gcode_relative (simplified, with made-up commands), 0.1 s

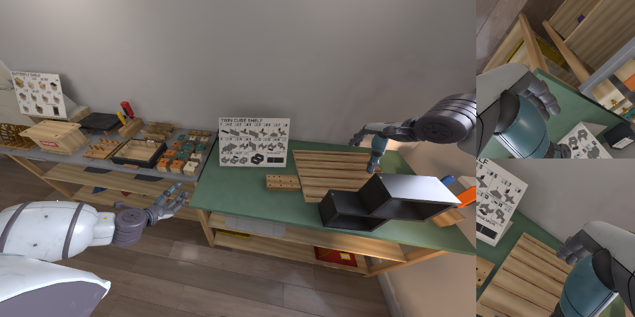R 627 -367 351, 2 -1 -100, 100 6 2, 119, tips 21 -13 152, 30 129 154, 6 129 155. L 486 341 148, 96 -27 2, -2 0 100, 50, tips 21 -23 153, 30 -93 154, 6 -93 154. Base. Camera 128 14 757, 70 12 -71, 17 -99 0

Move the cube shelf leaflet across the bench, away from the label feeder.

T2 G91 G1 X13.8 Y5.6 Z6.6 A0.7 B-1.9 C-2.8 S50.2
